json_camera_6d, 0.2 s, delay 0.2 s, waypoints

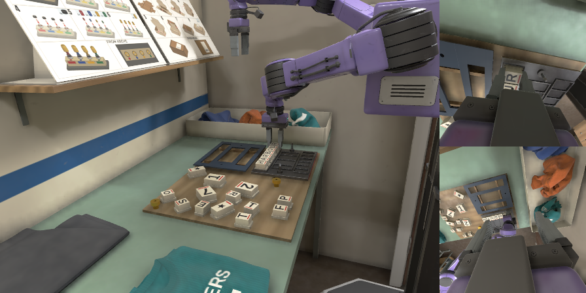R 81 -372 1204, 5 94 33, 44 -32 84, 94. L 219 -10 1208, 6 94 33, 92 8 -38, 33. Base. Camera 452, -5 -94 -33
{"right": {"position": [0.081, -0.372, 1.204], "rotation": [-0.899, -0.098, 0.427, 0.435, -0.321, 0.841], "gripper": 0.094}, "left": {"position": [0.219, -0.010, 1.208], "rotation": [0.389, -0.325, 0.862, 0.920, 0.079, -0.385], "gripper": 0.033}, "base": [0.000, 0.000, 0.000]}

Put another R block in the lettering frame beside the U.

{"right": {"position": [0.080, -0.372, 1.203], "rotation": [-0.899, -0.098, 0.427, 0.435, -0.321, 0.841], "gripper": 0.094}, "left": {"position": [0.219, -0.007, 1.210], "rotation": [0.396, -0.328, 0.857, 0.916, 0.087, -0.391], "gripper": 0.024}, "base": [0.000, 0.000, 0.000]}
